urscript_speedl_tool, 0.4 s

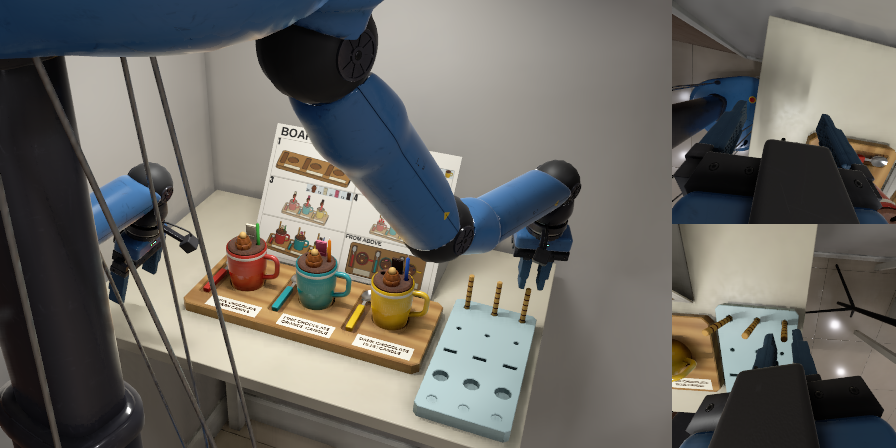R 383 722 1031, 2 99 14, 99 0 -12, 23. L -357 741 1029, -26 96 10, 34 0 94, 94. Base. Camera 843, 1 51 86, 100 -3 0

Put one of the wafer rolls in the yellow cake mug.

speedl(in_tool([-0.010, -0.001, 0.065, 0.00, 0.00, 0.00]), a=5) # right
rq_move(193) # right
speedl(in_tool([0.000, 0.000, 0.000, 0.00, 0.00, 0.00]), a=5) # left
rq_move(1) # left
set_base([0.000, 0.000, 0.000])
